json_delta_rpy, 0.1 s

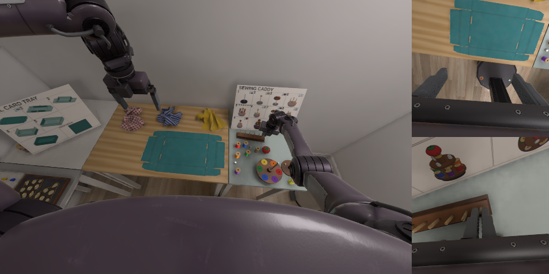R 626 -356 63, 17 -5 -98, -29 -96 0, 5. L 462 249 463, 0 0 -100, 0 -100 0, 110. Base. Camera 125 4 822, 52 3 -85, 5 -100 0

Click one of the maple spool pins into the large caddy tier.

{"right": {"position": {"x": 0.7, "y": -0.3, "z": 4.0}, "grip": 0.00}}
